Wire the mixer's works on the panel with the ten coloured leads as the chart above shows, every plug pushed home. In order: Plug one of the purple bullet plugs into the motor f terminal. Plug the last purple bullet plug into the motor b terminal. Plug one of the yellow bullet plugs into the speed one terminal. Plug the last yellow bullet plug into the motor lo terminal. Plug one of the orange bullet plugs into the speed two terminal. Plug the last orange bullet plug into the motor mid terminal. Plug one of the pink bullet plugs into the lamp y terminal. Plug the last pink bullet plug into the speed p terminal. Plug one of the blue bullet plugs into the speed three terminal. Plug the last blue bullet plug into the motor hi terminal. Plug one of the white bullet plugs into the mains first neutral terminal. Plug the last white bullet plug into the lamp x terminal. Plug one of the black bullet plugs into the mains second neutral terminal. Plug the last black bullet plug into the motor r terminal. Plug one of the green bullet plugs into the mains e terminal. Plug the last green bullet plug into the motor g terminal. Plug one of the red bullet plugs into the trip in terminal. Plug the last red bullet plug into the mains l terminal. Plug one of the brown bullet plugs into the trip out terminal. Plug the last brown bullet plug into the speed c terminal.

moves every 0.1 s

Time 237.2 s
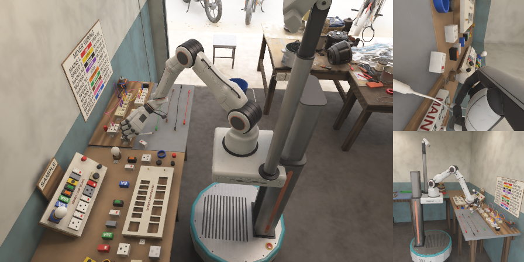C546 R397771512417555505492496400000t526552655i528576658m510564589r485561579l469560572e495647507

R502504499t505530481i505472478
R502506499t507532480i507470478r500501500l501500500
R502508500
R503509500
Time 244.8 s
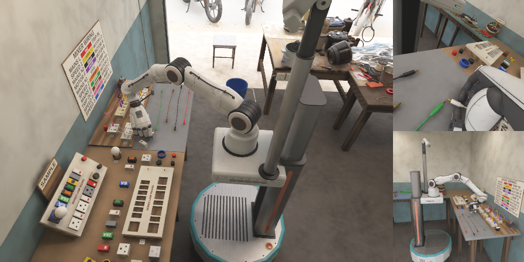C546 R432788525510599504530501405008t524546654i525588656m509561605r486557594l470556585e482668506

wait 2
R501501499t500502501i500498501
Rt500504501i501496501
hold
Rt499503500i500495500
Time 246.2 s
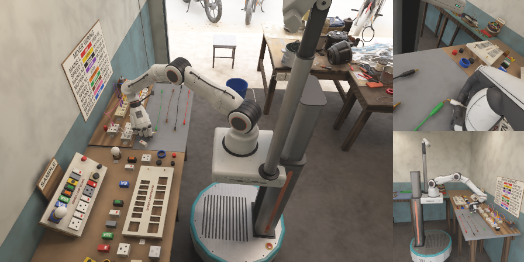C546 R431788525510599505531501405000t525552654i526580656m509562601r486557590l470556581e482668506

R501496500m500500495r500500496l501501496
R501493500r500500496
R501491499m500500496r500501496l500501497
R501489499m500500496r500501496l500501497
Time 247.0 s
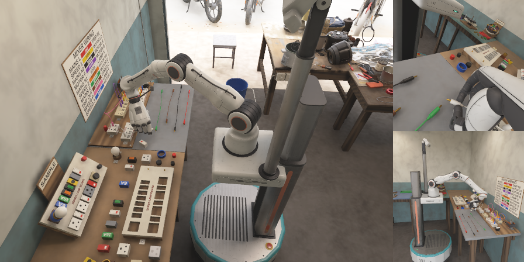C546 R432781525510599505531502405000t525552654i526580656m509562592r486558582l469558574e484662505

R501497500m500502498r500502498l500501498
hold
hold
R499487497499500501500t501506498i501494498r499501500l501500501
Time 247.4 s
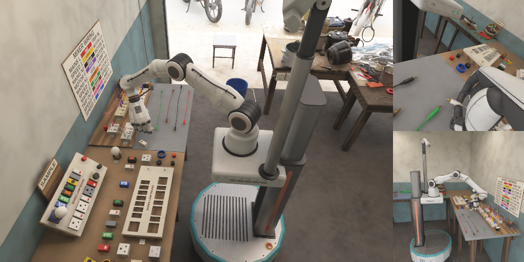C546 R432779525510599505531501405000t525552654i526580656m509564589r486560579l469560572e484662505

R497476494499500505500t501511496i502490496m500500501r499501501l501499501
R495472489498500514500t501513494i502487493
R494475484497499523500t501513494r500501500
R492477483496499529500t502514494i503486493m500500499r500501499
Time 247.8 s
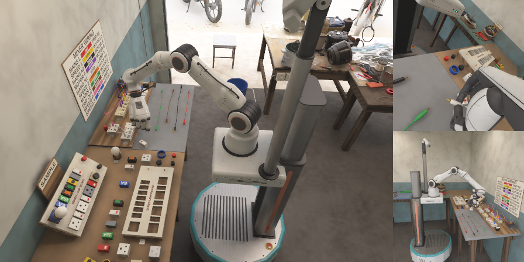C546 R428769521490599502531505405000t524553653i526579656m509564590r485561581l469559573e491647502

R491482483495498531500
R490487484495498532500l500501499
R489489483495497532500
R487490483495499532500
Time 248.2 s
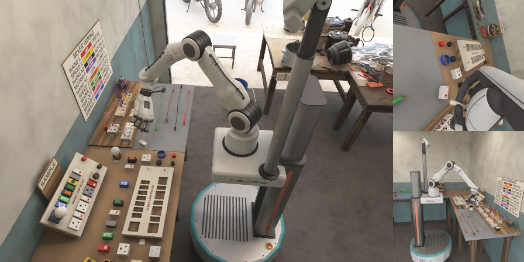C546 R421762513446584495530514406000t524554654i529579657m509564589r486561580l469560572e503633499

R485492482496503532500
R481493483498510528500
R477493483500516523500
R474494486501523514500
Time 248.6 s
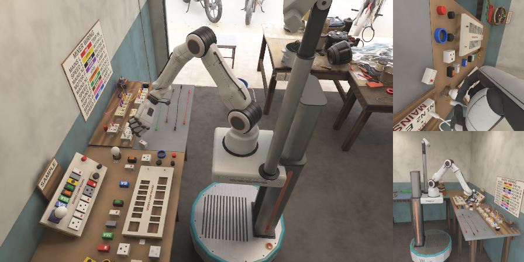C546 R410757506417555504509521403000t524554654i529579657m509564589r486561580l469560572e507629496

R473495491501529506500
R474496495500530502500
R478498500500527501500
R480499504500525501500
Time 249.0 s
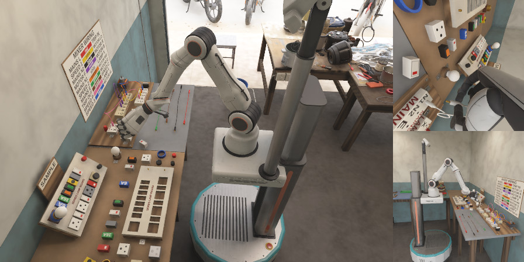C546 R399755506423551539467521408000t524554654i529579657m509564589r486561580l469560572e506625486

R480501506500524500500
R479501509500523500500t504513494i500486492
R476502514500520501500
R467506526501516501500
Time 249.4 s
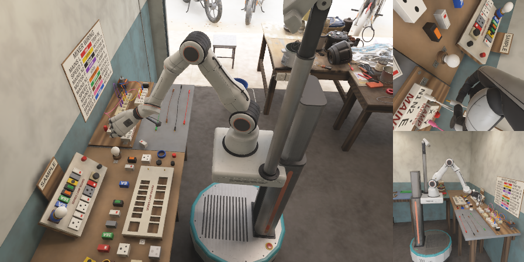C546 R391756511439552560441520422000t525553654i527579656m509564589r486561580l469560572e500627479

R460511535501511501500
R462517536t501514493
R470521530500501501500
R483521518500500501500
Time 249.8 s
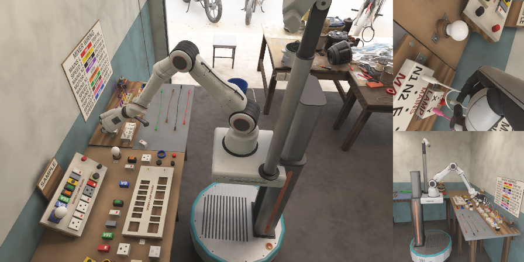C546 R375763527448551568431521431000t525553654i526579656m509564589r486561580l469560572e489639485

R493517506
R498509501
R500502500
hold
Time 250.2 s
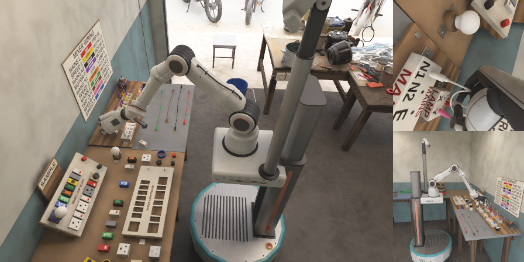C546 R373768528447551568431520431000t524554654i526579656m509564589r486561580l469560572e486643486

hold
R497502500
R494504501
R494505501
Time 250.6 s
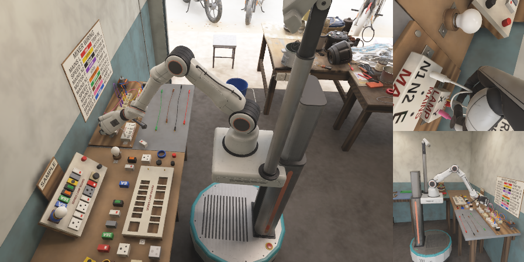C546 R372769529447551568431520431000t524554654i526579656m509564589r486561580l469560572e485645486

R495503501
R497502501
R499502500
R502501500
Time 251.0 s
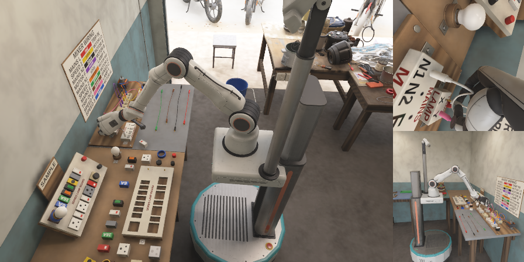C546 R369770529447551568431520431000t524554653i526579656m509564589r486561580l469560572e484647487

R504501499
R505501499
R505501500
R506501501497500502500
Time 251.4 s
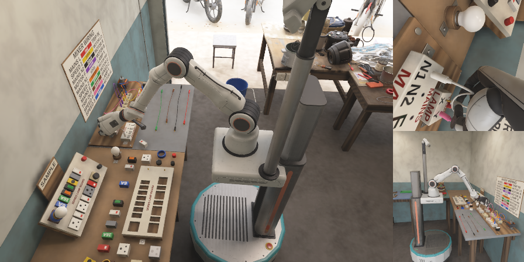C546 R370770529447551568431520431000t523554653i526579656m509564589r486561580l469560572e485646487

R507500501494500504500
R508500501491500506500
R507499501489500509500
R507499501487500510500
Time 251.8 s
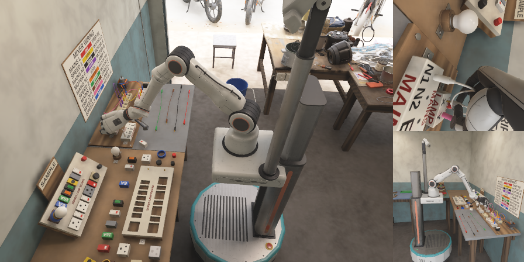C546 R372770529442554561430505429000t524554653i526579657m509564589r486561580l469560572e486646490

R507499501488500510500
R505500500492500507500
hold
hold
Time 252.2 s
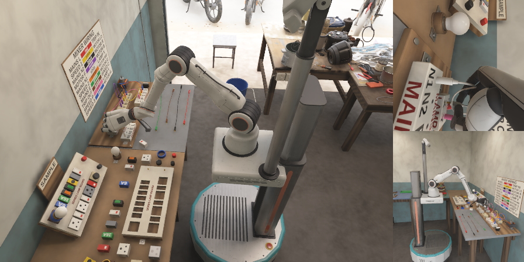C546 R374770529437555555430490430000t523554653i526579657m509564589r486561580l469560572e486648494

hold
R502500499t503517492i503483490
R502501499t505526486i506475483m500500501l501499501
R503503499t505528484i503473481
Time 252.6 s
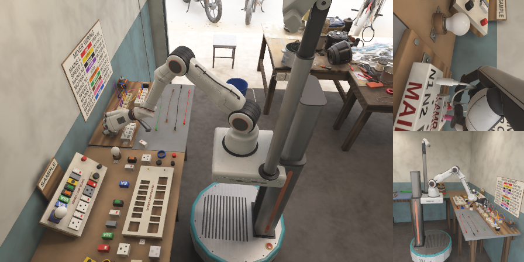C546 R373771528437555555430490429000t523555654i534578657m509564589r486561580l469560572e486649494

R504506501l501500500
R503506501t509527484i504473482m500500499
R502507501
R503509501
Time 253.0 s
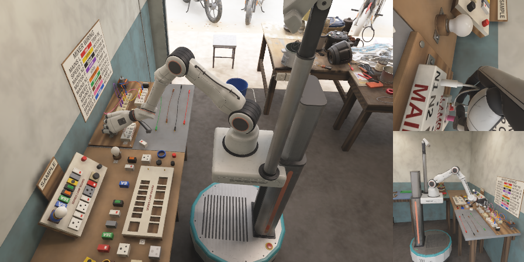C546 R374772528437555555430489429000t519555653i526578655m509564589r486561580l469560572e485650494

R504511501
R505512501
R504511502
hold
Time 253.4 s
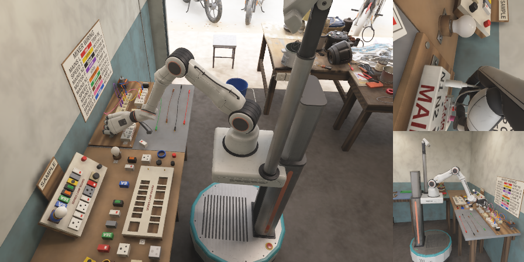C546 R375774528436554555430489429000t519555653i526578656m509564589r486561580l469560572e485651495

R503509502
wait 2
R501504501t509524486i505475485m500500501l501499501
R500501500t508512494i503488493m500499507r500498505l501499502
R500500500t506496500i500504500m500498514r501495508l501498506
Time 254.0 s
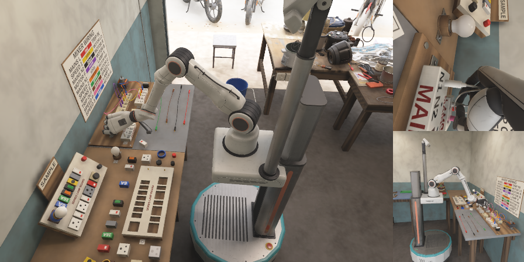C546 R375774528437555555430489430000t519555653i527578656m509563591r486561581l469559573e485650494

R502500500t505491501i498509501m500500511r500498507l501498507
R509497495t504490501i498511501m500500509r500499504
R518489488t502491502i498508501m500500503r500500503l500499503
R530478482t501494501i499502500m500500503r500500503l500500502
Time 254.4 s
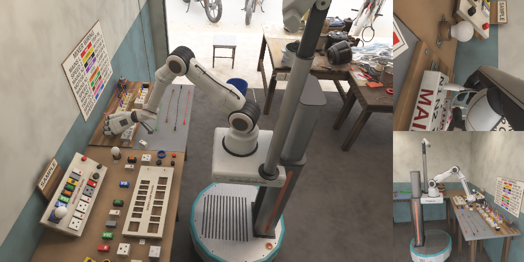C546 R378772526437555555430490430009t525545654i525589656m509562604r486558588l470557580e487647493

R541472478500500499500t500498501r500500503l500500502
R548470481496501495500t499501500r500500503l500500502
R551471487491503490500t499503500i500499500r500500503l500500502
R550475495486507485500
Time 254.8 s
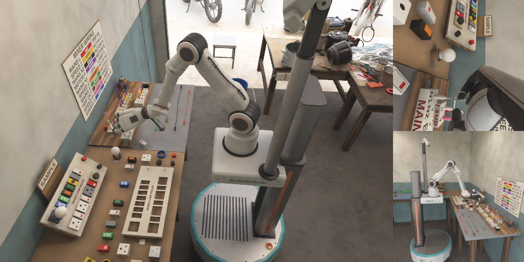C546 R398761517442562552428490431010t525544655i525589657m509562605r486557592l469557583e501629487

R547481502482510482500l501499501
R539487507482511483500i500498500l501499501
R533491510484511486500
R529494511485511487500i500499500
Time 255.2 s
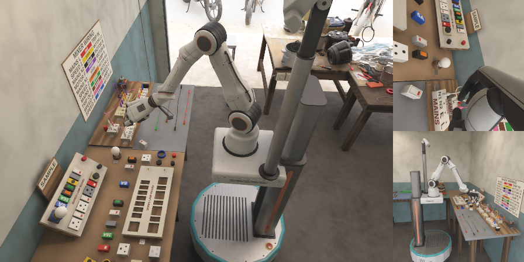C546 R416756518463583542418492443008t524545655i525588657m509562605r486558593l470556584e516618483

R529496513485512488500l500500501
R529497515485512490500
R531498517484512490500
R534501520482513490500
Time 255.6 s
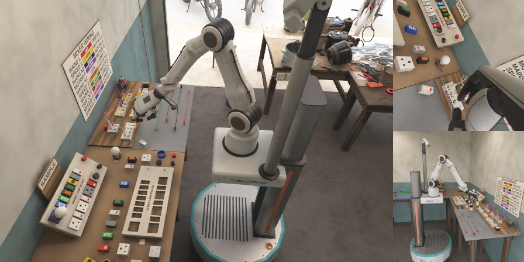C546 R431756523484596523408494462008t524546655i525587657m509562605r486558594l470556585e522616485

R537503523480515491500
R544506527478517491500
R548510531476517492500
R550515533477517494500
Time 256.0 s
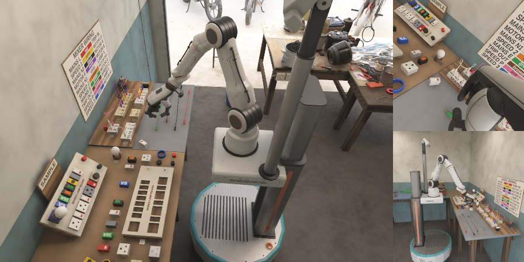C546 R450759533497600492401496486008t524546655i525587657m509562605r486558594l470556585e526619495

R551520533480516495500
R546525530486512497500
R535527524494507499500
R522525514498503499500
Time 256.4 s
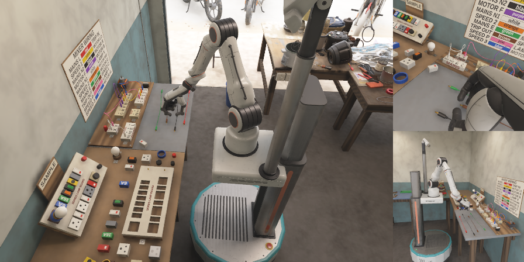C546 R470769544497596471400498505008t524545655i525587657m509562605r486558594l470556585e530627512

R511520507
R504512502
hold
R500499500
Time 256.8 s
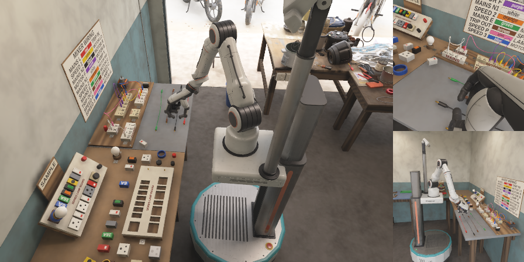C546 R473775546497595470400499506008t524545655i525587657m509562605r486558594l470556585e530630516

hold
hold
hold
R498507492
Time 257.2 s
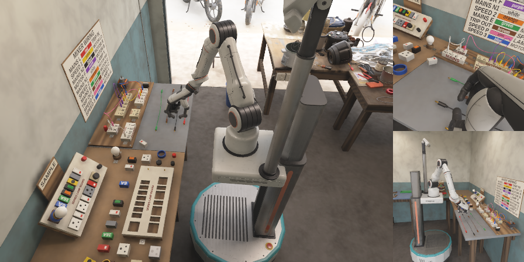C546 R472775546498596471400499506008t524545655i525587657m509562605r486558594l470556585e530630516

R495515485
R493523481
R493527482500499500500
R496524488
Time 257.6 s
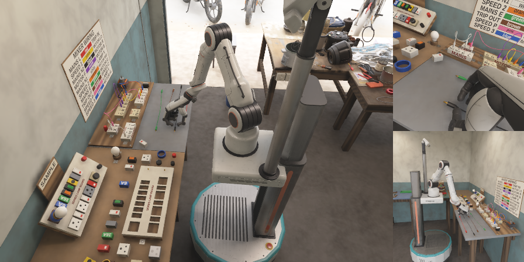C546 R470786539499595470400500504008t524545655i525587657m509562605r486558594l470556585e525634518

R499517495
R500509498
hold
hold
R501502499i500501501
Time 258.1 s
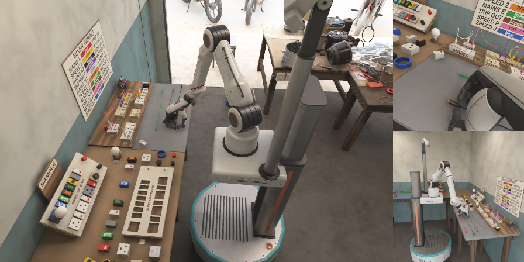C546 R469788538498595470400499504008t525546654i525587656m509562605r486558594l470556585e524637520

Rt499500501
R500501499
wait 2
Rt499504500i500496500
Ri500495500
hold
Rt500503501i501495501
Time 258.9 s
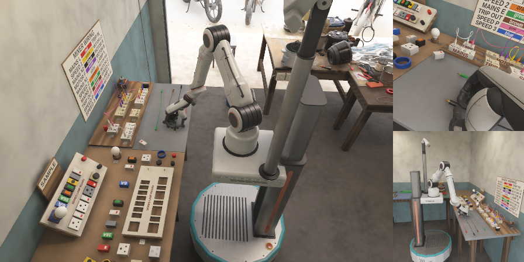C546 R469788538498596470400499504002t525549654i525583656m509562605r486558594l470556585e524637520

Ri501496501
Ri501495500
Rt499503500i500495500
Rt499499500i499499500
